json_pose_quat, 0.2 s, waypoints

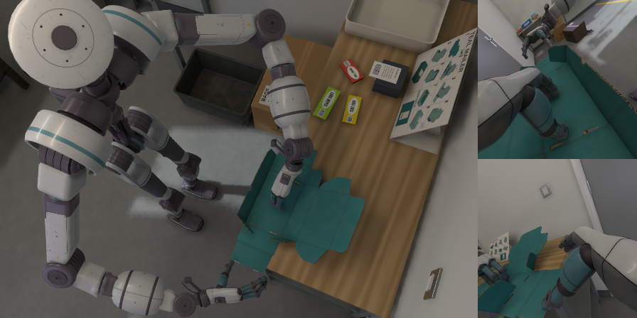R 560 -293 832, 23 87 -44, 95 -10 30, 119, tips 21 -17 150, 30 132 152, 6 133 153. L 567 48 802, 1 -1 -100, 2 100 0, 76, tips 21 -8 153, 31 -104 154, 6 -105 154. Base. Camera 783 -402 2535, -23 28 -93, 91 39 -11
{"right": {"position": [0.560, -0.293, 0.832], "rotation": [0.248, -0.575, -0.624, -0.468], "gripper": 0.119, "thumb": [0.021, -0.017, 0.150], "index": [0.030, 0.132, 0.152], "middle": [0.006, 0.133, 0.153]}, "left": {"position": [0.567, 0.048, 0.802], "rotation": [0.003, 0.012, 1.000, -0.002], "gripper": 0.076, "thumb": [0.021, -0.008, 0.153], "index": [0.031, -0.104, 0.154], "middle": [0.006, -0.105, 0.154]}, "base": [0.000, 0.000, 0.000]}

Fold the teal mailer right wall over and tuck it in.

{"right": {"position": [0.562, -0.304, 0.806], "rotation": [0.222, -0.582, -0.617, -0.480], "thumb": [0.022, -0.017, 0.150], "index": [0.030, 0.133, 0.152]}, "left": {"position": [0.567, 0.050, 0.788], "rotation": [0.002, 0.007, 1.000, 0.005], "gripper": 0.074, "thumb": [0.022, -0.011, 0.153], "index": [0.030, -0.106, 0.154], "middle": [0.006, -0.106, 0.154]}, "base": [0.000, 0.000, 0.001]}
